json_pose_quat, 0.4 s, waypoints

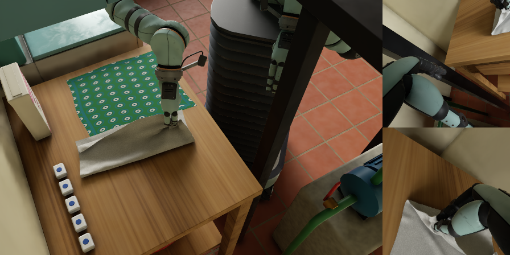R 424 -166 61, 0 0 -100, 98 18 0, 0, tips 12 32 105, 16 44 106, 3 40 106. L 276 51 145, 0 0 -100, -100 0 0, 81, tips 13 10 103, 18 -89 104, 3 -89 105. Camera 904 21 783, -54 -16 -83, -28 96 0
{"right": {"position": [0.424, -0.166, 0.061], "rotation": [0.002, -0.640, -0.768, -0.001], "gripper": 0.000, "thumb": [0.012, 0.032, 0.105], "index": [0.016, 0.044, 0.106], "middle": [0.003, 0.040, 0.106]}, "left": {"position": [0.276, 0.051, 0.145], "rotation": [0.000, 0.708, -0.706, -0.002], "gripper": 0.081, "thumb": [0.013, 0.010, 0.103], "index": [0.018, -0.089, 0.104], "middle": [0.003, -0.089, 0.105]}}

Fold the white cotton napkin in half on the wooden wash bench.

{"right": {"position": [0.400, -0.176, 0.028], "rotation": [0.000, -0.715, -0.699, -0.001], "thumb": [0.014, 0.047, 0.099], "index": [0.016, 0.033, 0.101], "middle": [0.003, 0.034, 0.103]}, "left": {"position": [0.276, 0.051, 0.144], "rotation": [0.000, 0.708, -0.706, -0.001]}}
